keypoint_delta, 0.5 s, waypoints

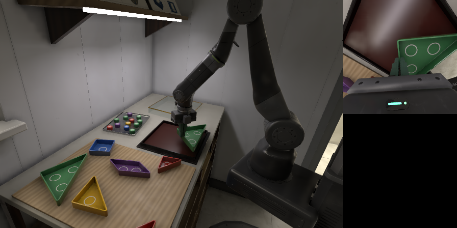R 79 478 807, 0 100 0, 92 0 39, 3. Base. Camera 548, 2 42 91, 100 -6 0

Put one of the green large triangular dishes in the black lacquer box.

R498510498506501504498500500 B500500500
